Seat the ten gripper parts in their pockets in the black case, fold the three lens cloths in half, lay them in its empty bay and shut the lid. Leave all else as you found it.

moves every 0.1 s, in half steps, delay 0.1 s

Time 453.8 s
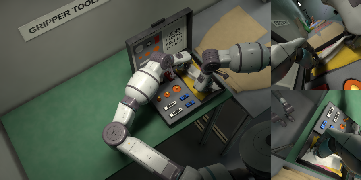C561 R586858448545584530428554456008t521544652i530572655m506574654e689791442 L557858482521597514421526444012t522456652i530425654m506423654e467826365

Lt500513502i500490501m500493501
Rt500496500i500505500m500504500 Lt500504500i500497500
hold
Ri500499500
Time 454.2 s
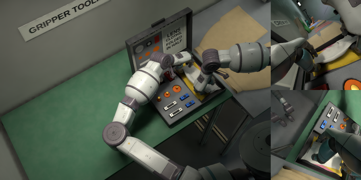C561 R586858448545584530428554456033t521532653i530584654m506585654e689791442 L557858482521597514421526444032t522468653i530416655m506416655e467826365

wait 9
R490496494 L493496496
R481492489 L486490491
R473486482e473482501 L482484487
R471482481 L483478489
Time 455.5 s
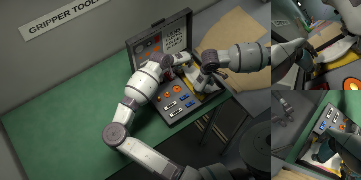C561 R582856446545584530428554456033t521532653i530584654m506585654e686789442 L555857480521597514421526444032t522468653i530416655m506416655e466825363

R476470482 L488470487
R479460485 L492460485
R485448490 L499446483e491470489
R490444494 L504442483
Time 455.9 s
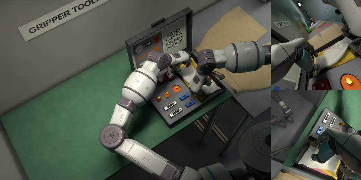C561 R578850443545584530428554456033t521532653i530584654m506585654e682785442 L553850478521597514421526444032t522468653i530416655m506416655e464822361

R495460496 L505460488
hold
hold
L500502503
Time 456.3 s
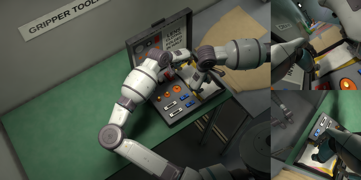C561 R577844443545584530428554456033t521532653i530584654m506585654e681783442 L554844476521597514421526444032t522468653i530416655m506416655e463819361

hold
R501498498
hold
hold
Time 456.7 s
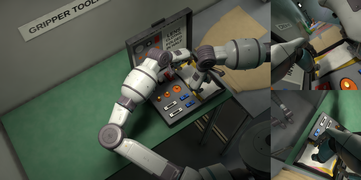C561 R577843443545584530428554456033t521532653i530584654m506585654e681783442 L554843476521597514421526444032t522468653i530416655m506416655e463819361

L486488486499500502500t500502500i500499500m500498500
L472472471496500505500t500505500i500495500m500494500
L455458457496500507500t500509500i500492500m500491500
L447456448495500509500t500511500i500490500m500490500e475466458
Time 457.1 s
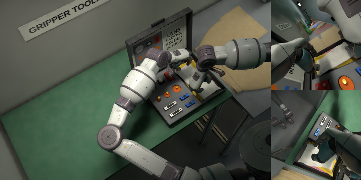C561 R577843443545584530428554456033t521532653i530584654m506585654e681783442 L549839471519597513421522444041t522472653i530411655m506411655e461817357

L441464443492498509500t500510500i500491500m500491500e470468446
L437472442494496508500e473476446
L434482442493496505500e470488436
L431482442495494503500e473490436
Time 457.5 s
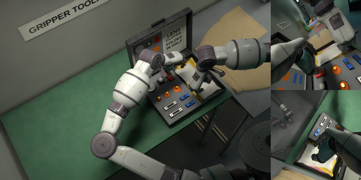C561 R577843443545584530428554456033t521532653i530584654m506585654e681783442 L536832458513599510421516441059t522482653i530402655m506402655e455812344

L430486441495494503500e474492434
L427488441496494505500e476492430
L427490441495494503500e477494425
L427488441495494503500
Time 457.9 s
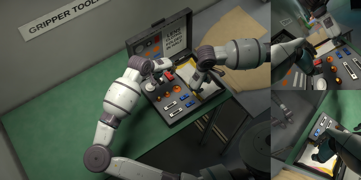C561 R577843443545584530428554456033t521532653i530584654m506585654e681783442 L520830446510599508424513437060t522482653i530402655m506402655e449810329

L428490439495494503500
L428492439496494505500
L431490439496494505500
L434490436495494503500
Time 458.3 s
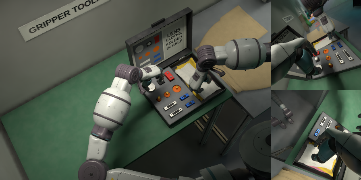C561 R577843443545584530428554456033t521532653i530584654m506585654e681783442 L507828435508600506426510434060t522482653i530402655m506402655e446810313

L438490434495492503500e492490425
L439488433495488503500
L440486431497486503500
L444488430497486503500
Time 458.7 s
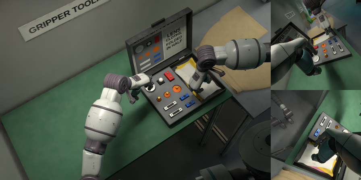C561 R577843443545584530428554456033t521532653i530584654m506585654e681783442 L494826421505600504431506428060t522482653i530402655m506402655e445809297

L446490428496484502500
L447488426496484502500
L448488425496484502500
L449488421497486503500
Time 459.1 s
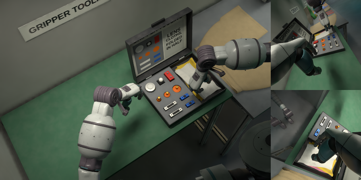C561 R577843443545584530428554456033t521532653i530584654m506585654e681783442 L482823405503600503439504421060t522482653i530402655m506402655e446809279

L452488420497486503500
L453488419496484502500
L455488417496484502500
L458488420496486502500e523504423
